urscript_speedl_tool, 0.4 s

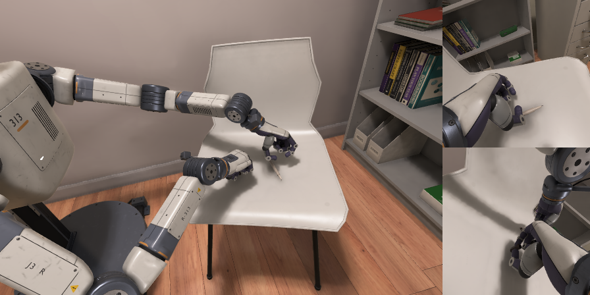R 0 559 561, 23 94 25, 64 -34 69, 0, tips 18 34 106, 19 54 107, 6 44 72, -10 40 63, -21 39 57. L 135 530 576, 10 93 -34, -98 2 -22, 15, tips 17 -25 107, 17 -68 108, 6 -44 74, -10 -40 66, -21 -39 60. Camera 1029, -7 62 78, 99 12 0

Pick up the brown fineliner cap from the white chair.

speedl(in_tool([-0.001, 0.006, -0.018, -0.01, 0.02, 0.01]), a=5) # right
rq_move(254) # right
set_thumb([-0.001, 0.003, -0.001]) # right
set_index([0.001, -0.003, -0.001]) # right
set_middle([0.000, 0.000, -0.012]) # right
set_ring([0.000, 0.000, -0.011]) # right
set_little([0.001, 0.002, -0.006]) # right
speedl(in_tool([0.000, 0.000, 0.000, 0.00, 0.00, 0.00]), a=5) # left
rq_move(214) # left
set_thumb([0.000, 0.000, 0.000]) # left
set_index([0.000, 0.000, 0.000]) # left
set_middle([0.000, 0.000, 0.000]) # left
set_ring([0.000, 0.000, 0.000]) # left
set_little([0.000, 0.000, 0.000]) # left
